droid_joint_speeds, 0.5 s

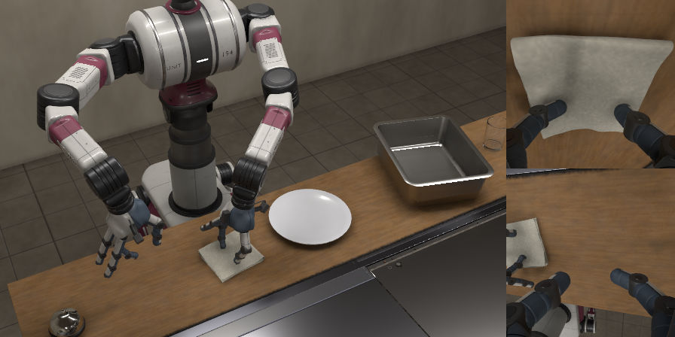R joints 106 41 73 52 116 87 -84, 655 -370 174, -1 24 -97, 4 -97 -24, 40, tips 0 -30 145, 23 100 132, 0 28 147, -23 103 129. L joints 88 -12 79 36 104 66 53, 628 -140 29, 3 -28 -96, 99 13 0, 48, tips 0 33 145, 23 -102 129, 0 -32 147, -23 -100 131. Torso joints 227. Camera 1728 -638 1231, -70 36 -61, 47 89 -1

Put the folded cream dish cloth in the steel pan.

[0.00, 0.00, 0.00, 0.00, 0.00, 0.00, 0.00, 0.68, 0.000, 0.000, 0.000, 0.000, 0.000, 0.000, 0.000, 0.000, 0.000, 0.000, 0.000, 0.000, -0.03, -0.02, -0.01, -0.04, -0.01, -0.02, -0.02, 0.68, 0.000, -0.009, 0.000, 0.000, 0.000, 0.000, 0.000, 0.009, 0.000, 0.000, 0.002, 0.002, 0.000]
